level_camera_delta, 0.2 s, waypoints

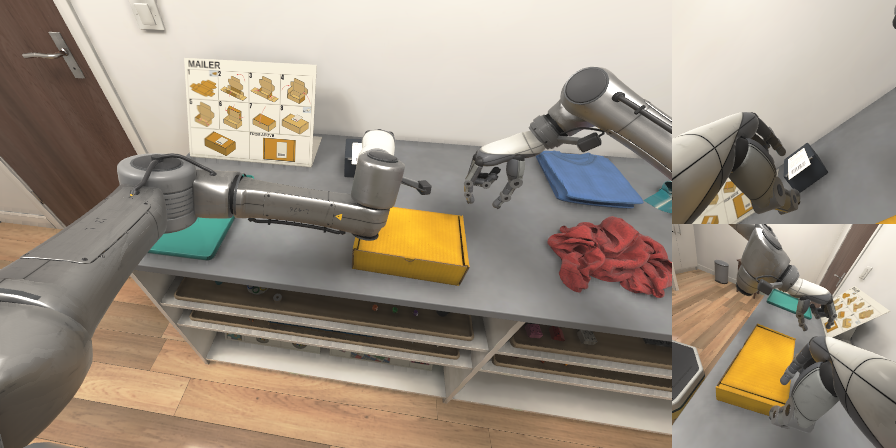R 308 425 480, -4 98 -20, -94 4 35, 21, tips 14 24 134, 17 74 135, 7 47 80, -11 43 72. L 101 419 597, 4 84 54, -9 54 -83, 35, tips 13 -15 134, 16 -84 135, 7 -47 80, -11 -43 72. Base. Head 9 46. Camera 591, 0 72 69, 100 0 0

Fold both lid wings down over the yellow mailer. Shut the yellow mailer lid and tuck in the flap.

R505500497499500500496t501503500i500497500m500500501r500500500 L491494532509498498496t501497500i500505500m500501500r500500500 B500500500
